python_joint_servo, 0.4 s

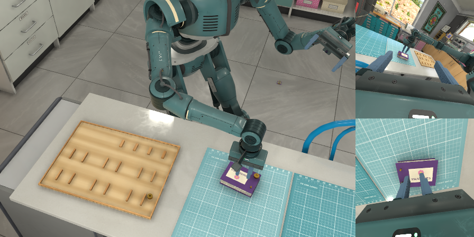R joints 75 35 -79 66 -102 88 87, 574 -259 71, -1 -1 -100, -84 -55 1, 26. L joints 24 20 11 106 -80 88 -27, 464 168 287, 23 -97 -7, -92 -24 32, 110. Torso joints 339. Base. Camera 1038 -866 1136, -55 40 -74, 58 81 0
right.servo_j([1.307, 0.611, -1.380, 1.153, -1.785, 1.530, 1.519])
right.gripper.move(0.026)
left.servo_j([0.427, 0.352, 0.195, 1.857, -1.389, 1.528, -0.472])
left.gripper.move(0.110)
torso.move(0.339)
base.move(0.000, 0.000, 0.000)

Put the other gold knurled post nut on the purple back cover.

right.servo_j([1.285, 0.774, -1.383, 1.269, -1.763, 1.510, 1.167])
